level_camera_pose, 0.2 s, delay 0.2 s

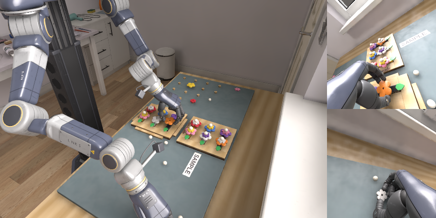R -18 604 293, 15 98 10, 60 -1 -80, 11, tips 18 28 105, 17 66 107, 7 43 74, -10 40 66, -22 39 59. L 11 552 666, -1 100 1, -97 -1 24, 34, tips 15 -21 124, 24 -69 125, 6 -72 125, -10 -42 58, -21 -41 52. Base. Camera 614, -2 60 80, 100 3 0
R496651323515598510560499420011t500500500i500500500m500500500r500500500l500500500 L503638416499600501403499524034t500500500i500500500m500500500r500500500l500500500 B500500500

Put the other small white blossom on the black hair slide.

R495651323515598510559499420000t500503499i501493498m500500495r500500496l501501496 L503638416499600501403499524019t501493499i500503499m500504499l500500499
